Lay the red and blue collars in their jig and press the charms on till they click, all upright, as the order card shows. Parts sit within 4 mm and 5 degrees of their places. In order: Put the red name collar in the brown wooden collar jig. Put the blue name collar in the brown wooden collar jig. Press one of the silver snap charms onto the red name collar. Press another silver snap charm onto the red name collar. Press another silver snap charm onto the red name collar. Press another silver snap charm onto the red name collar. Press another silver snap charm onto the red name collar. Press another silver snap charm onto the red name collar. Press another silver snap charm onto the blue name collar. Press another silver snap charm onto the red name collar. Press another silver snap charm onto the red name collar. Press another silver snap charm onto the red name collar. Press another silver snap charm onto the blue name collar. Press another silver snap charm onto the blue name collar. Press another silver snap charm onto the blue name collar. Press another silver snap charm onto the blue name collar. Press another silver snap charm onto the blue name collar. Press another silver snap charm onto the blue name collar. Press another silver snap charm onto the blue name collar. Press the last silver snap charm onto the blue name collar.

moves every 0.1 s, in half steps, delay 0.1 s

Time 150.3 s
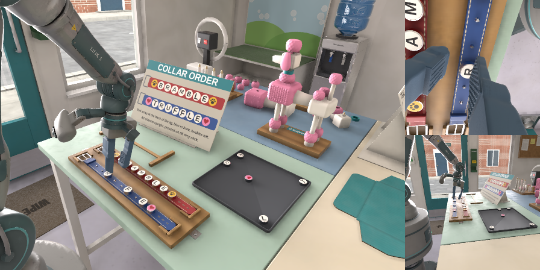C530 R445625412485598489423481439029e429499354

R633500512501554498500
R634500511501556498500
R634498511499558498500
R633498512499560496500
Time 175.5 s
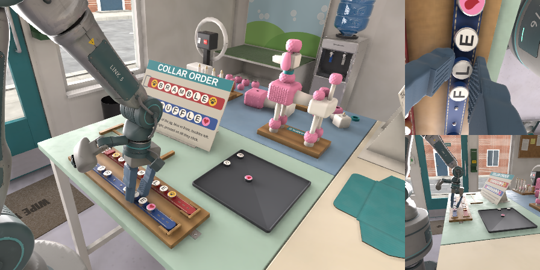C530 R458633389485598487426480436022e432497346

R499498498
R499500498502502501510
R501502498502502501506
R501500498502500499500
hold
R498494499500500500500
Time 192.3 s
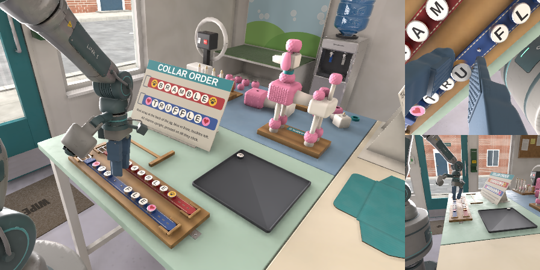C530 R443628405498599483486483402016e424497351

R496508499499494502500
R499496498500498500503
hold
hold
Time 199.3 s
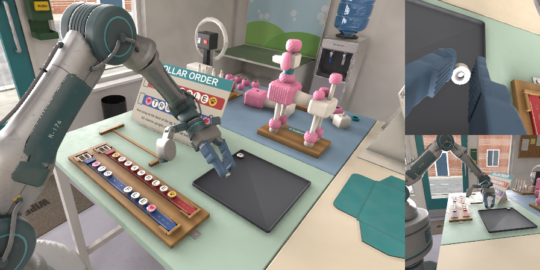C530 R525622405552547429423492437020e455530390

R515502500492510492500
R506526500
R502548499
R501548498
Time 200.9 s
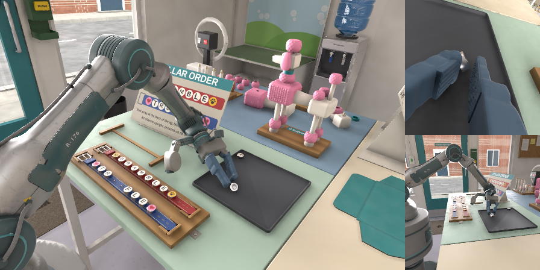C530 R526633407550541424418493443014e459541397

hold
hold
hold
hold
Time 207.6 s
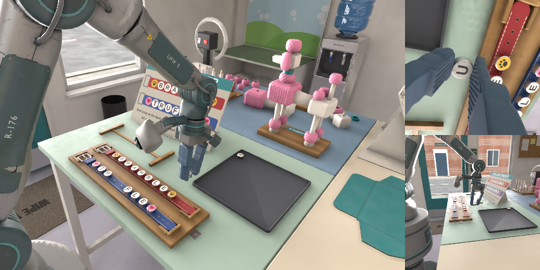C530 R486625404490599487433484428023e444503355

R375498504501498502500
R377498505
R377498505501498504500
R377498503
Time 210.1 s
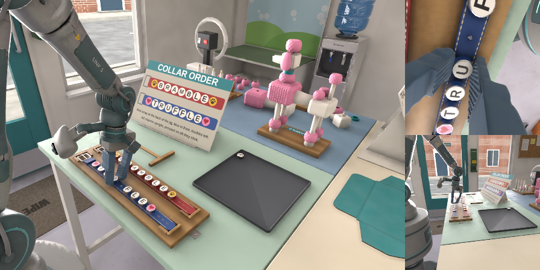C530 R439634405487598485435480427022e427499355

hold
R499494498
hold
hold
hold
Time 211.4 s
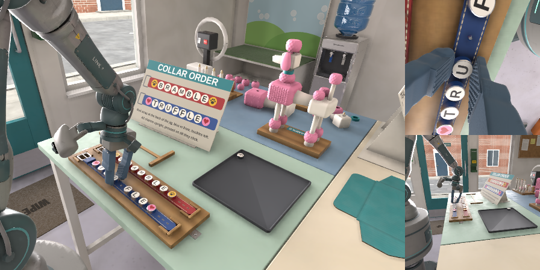C530 R439633405487598485435480427023e426499355

R501500498501500498506
hold
hold
R499494498
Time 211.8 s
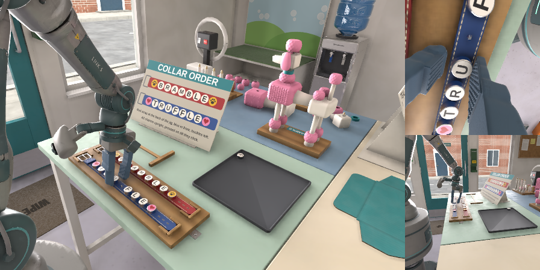C530 R439633405488598485435480427029e426499355

R499476498
R504456499502500501500
R540456513
R581468532
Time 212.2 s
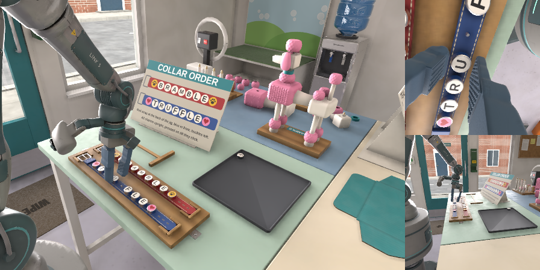C530 R440628406488598486435481427029e426497351

R610486546
R619494550
R623498551
R623498551
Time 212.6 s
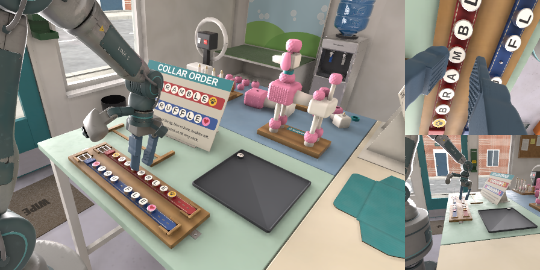C530 R463625415486598485435480427029e437503361

R623500551501500496500
R623500551
R623498551
R623498551
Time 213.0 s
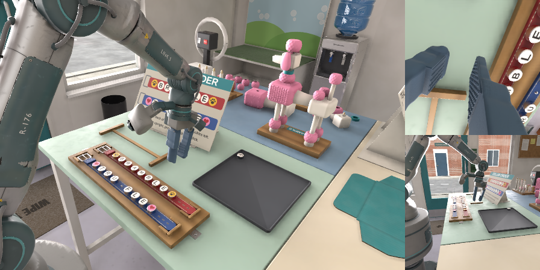C530 R489625427487598486435480427029e451513371

R623500551503500497500
R623500553
R621498553
R619500552
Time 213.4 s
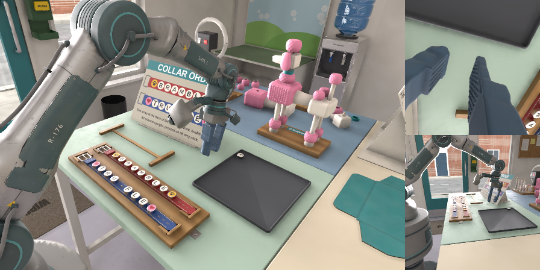C530 R515625438487598486435481427029e467529381

R611508548
R598516543
R563532527
R524544511503502497500
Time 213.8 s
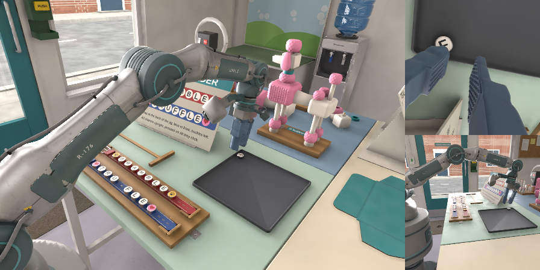C530 R537627448487598486435481427029e480553389

R502534501
hold
hold
hold
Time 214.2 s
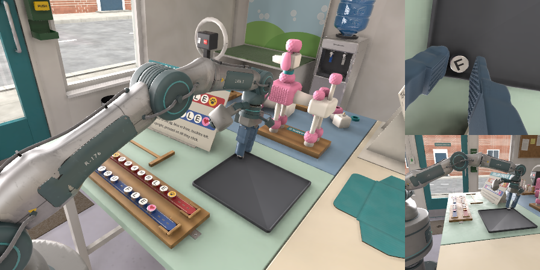C530 R539633448488599488434483427029e480553389

hold
R498498499
R498500499
R496508499
R494516498
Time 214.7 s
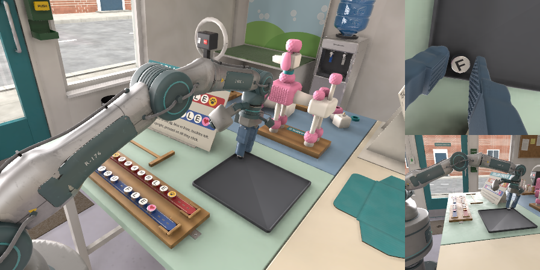C530 R539634448489599488434483427029e480553389

R494520498
R496518499
R498510499
R499502498
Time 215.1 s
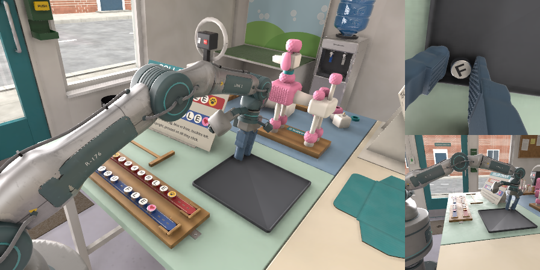C530 R538638448488599488434483427029e480554389

hold
hold
R498498499500500500487
hold
hold
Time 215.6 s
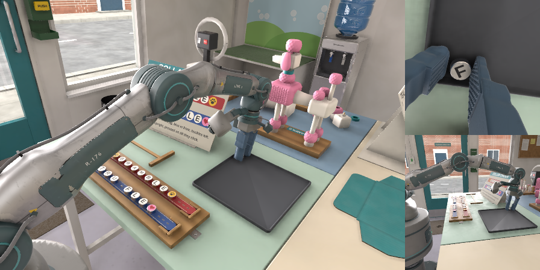C530 R538638448488599488434483427028e481555389

hold
hold
hold
R497496497
R497482495500500500490
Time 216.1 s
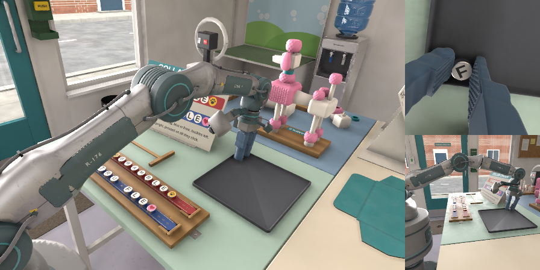C530 R538638449488599488434483427022e480554389

R498466493
R494468467
R489484433
R487492410
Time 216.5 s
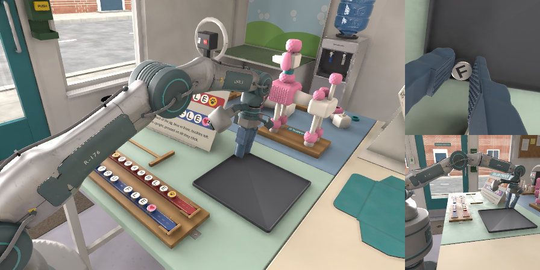C530 R538634444488599487434483427022e479545385

R486494405
R487498408
R488502414
R489514439
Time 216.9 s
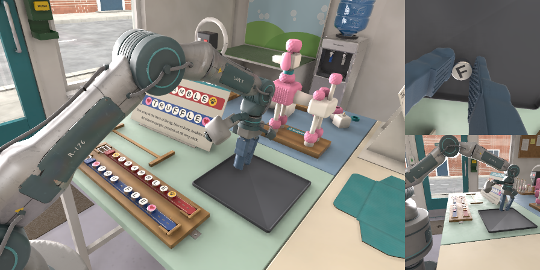C530 R535634425489599488434484427022e475531373

R493528471498500499510
R498526493498500499506
hold
hold
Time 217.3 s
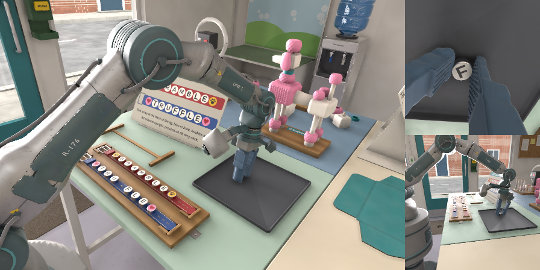C530 R534638419489599488434483427026e476530372

hold
R496494499
R497488497
R497476497
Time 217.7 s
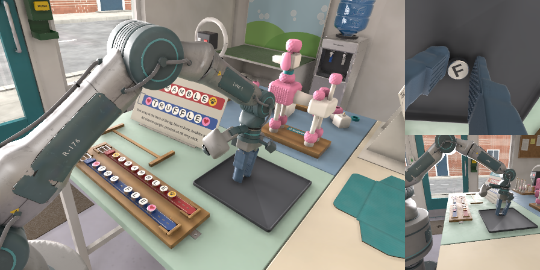C530 R534637419489599488434483427028e476530372

R498470499
R498476499
R498490499
hold
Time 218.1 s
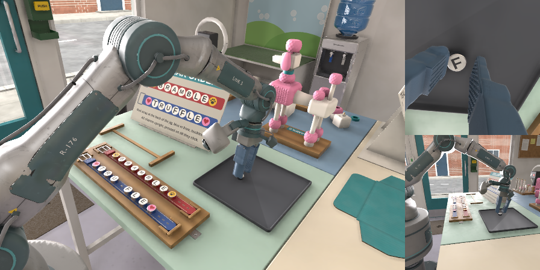C530 R534633419489599488434483427028e475528371

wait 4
R496498501
hold
hold
hold
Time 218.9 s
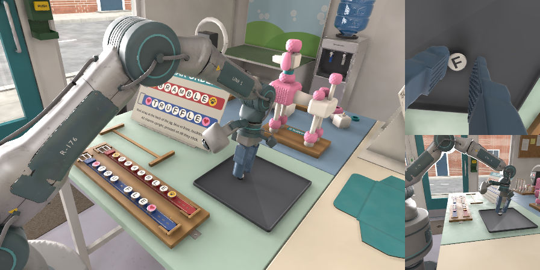C530 R534634419489599488434483427028e475528372

R499494498500524500500
R498490499500548500500
R499490504500564500500
R496494509500572500500
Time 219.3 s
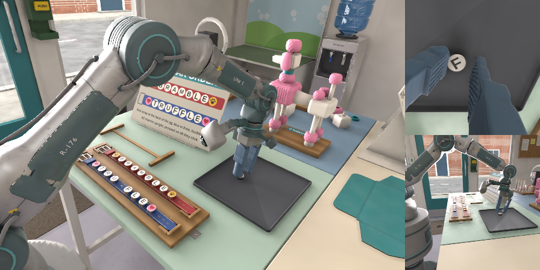C530 R534633419486599490419483444028e475528371

R495496511500576500500
R494496513502574501500
R496498514502566501500
R496500509502552501500
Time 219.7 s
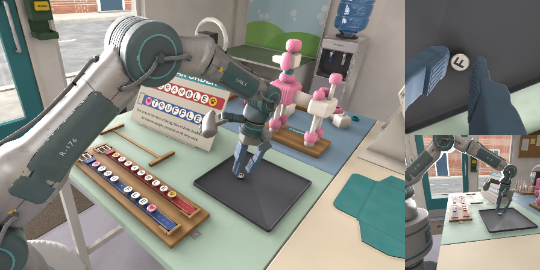C530 R533632422483599498402483494028e476528369

R497504505502528501500
R498504501500510500500
hold
hold
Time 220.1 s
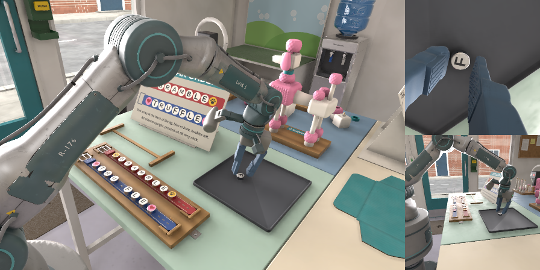C530 R533634423483599502402483513028e476528369

hold
R496504499
R496512501
R496518501
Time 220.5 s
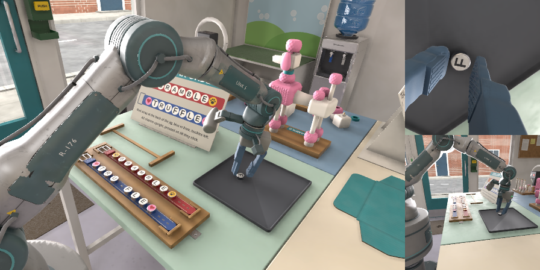C530 R533635423483599502402483512028e476528369

R498518499
R498514499
R498506499502498501487
hold
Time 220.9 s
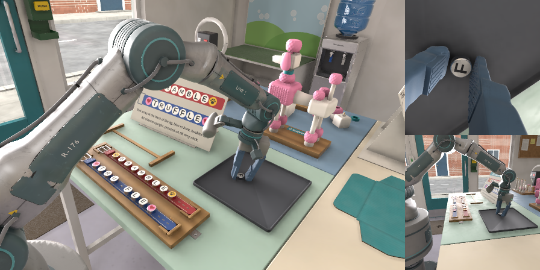C530 R533638423483598502402483512027e477529370

R498498499500500500500
R498498499
R498494499
R498476499500498500500
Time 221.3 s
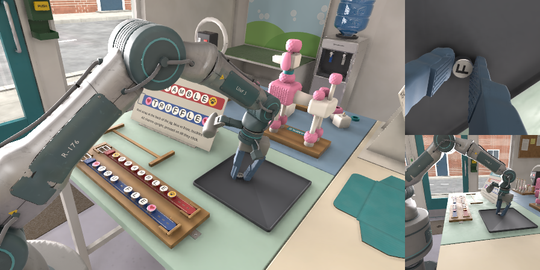C530 R533638423483598502402483512023e477529370

R492454498501494498490
R471436492501486498500
R444432485500478500500
R409454476499472502500
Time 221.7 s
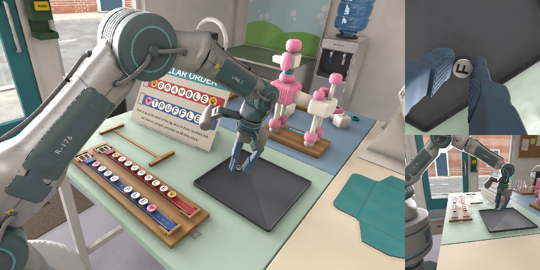C530 R527627422484599501401483502023e470522367

R384482467498468501500
R372498466498464499500
R370498466499462502500
R371498464499462502500
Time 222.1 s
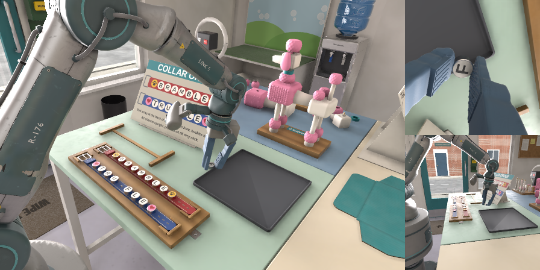C530 R502625415484599496404484477022e455509361

R373500464499460502500
R372500466499460502500
R370498466498460501500
R371498464498462501500
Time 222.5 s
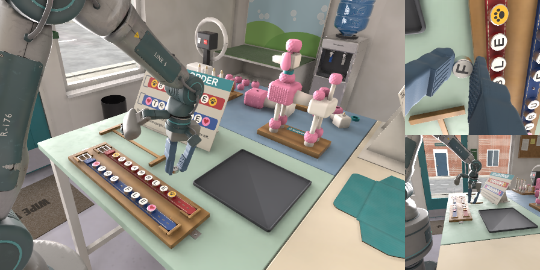C530 R475625408486599492415484451022e439501354

R371498464499464502500
R376500467499466504500
R388504470499470504500
R425518480499478502500
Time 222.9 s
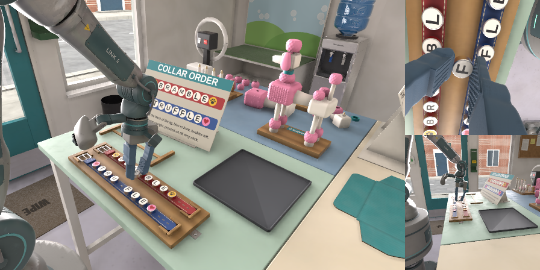C530 R450625401489599488430484431022e427496346

R462530488499484502500
R488524497
hold
R499498498502500501500
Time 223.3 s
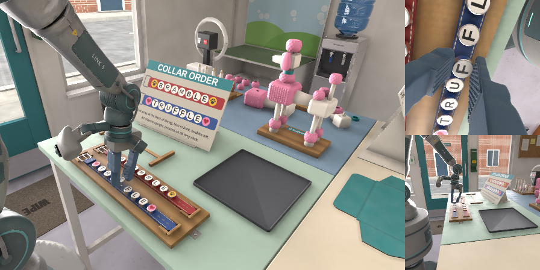C530 R445630400489598486435482426022e426497349

hold
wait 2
R501498498
hold
R503498497
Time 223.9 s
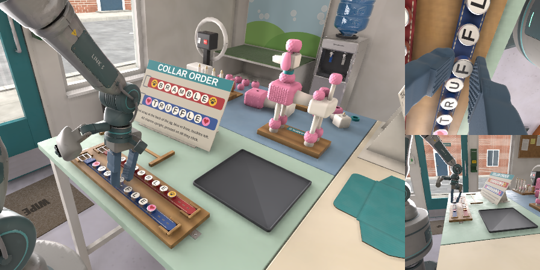C530 R445630400489599487435483426022e426497348

hold
hold
hold
R498508499497500503500
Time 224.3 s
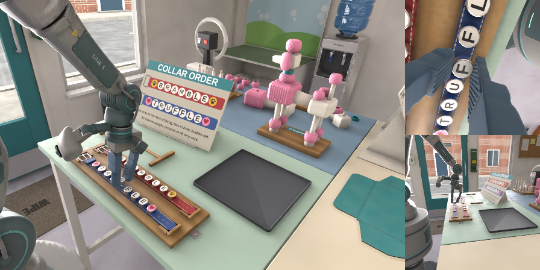C530 R446630400489599487435483426022e426497348

R498516499495498505500
R500518500495498505500
R498514499
R499514498
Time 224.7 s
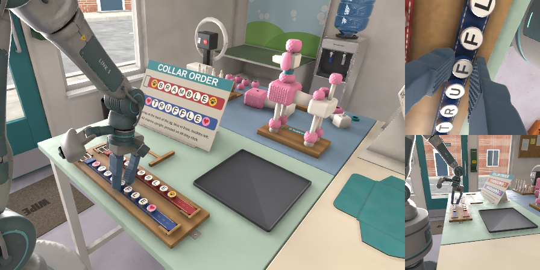C530 R445633400486598484436478426022e429498353

R499516498
R499518498
R501516498
R501510498
R501502498
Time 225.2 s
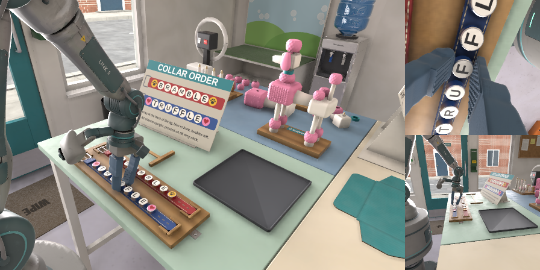C530 R445634400486598485436479426022e429499353

R501498498
R501494498
hold
hold
